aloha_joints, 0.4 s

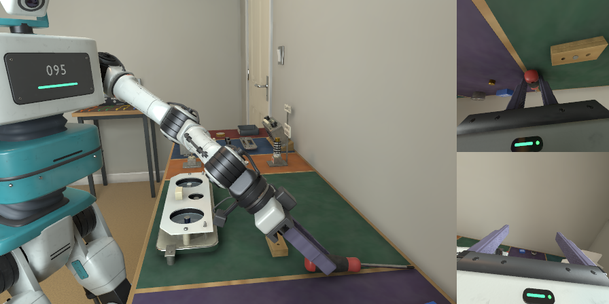R joints 40 53 26 139 -103 83 17, 428 -273 496, 91 41 -7, 42 -90 11, 128. L joints 62 -5 -67 48 11 -69 77, 714 27 22, 69 17 -71, -32 94 -9, 32. Torso joints 338. Base. Camera 737 -504 395, -35 89 -29, 93 36 -3
[1.083, -0.086, -1.176, 0.845, 0.198, -1.212, 1.352, 0.25, 0.698, 0.930, 0.457, 2.428, -1.795, 1.444, 0.293, 1.00, 0.338, 0.000, 0.000, 0.000]

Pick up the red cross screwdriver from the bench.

[1.146, -0.076, -1.164, 0.945, 0.252, -1.297, 1.194, 0.00, 0.697, 0.929, 0.459, 2.428, -1.794, 1.445, 0.293, 1.00, 0.338, 0.000, 0.000, 0.000]
